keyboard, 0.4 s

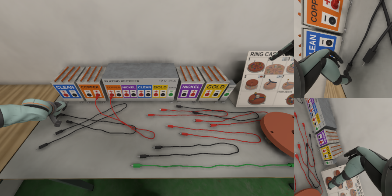R 409 163 286, 27 96 11, -36 0 93, 61, tips 13 -11 103, 13 89 104, 5 37 63. L -460 486 360, -46 88 8, -18 -1 -98, 15, tips 14 -20 91, 14 -59 92, 6 -36 62. Base. Head 0 34. Camera 506, 0 72 70, 100 0 0

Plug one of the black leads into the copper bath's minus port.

R> x1 L> f19
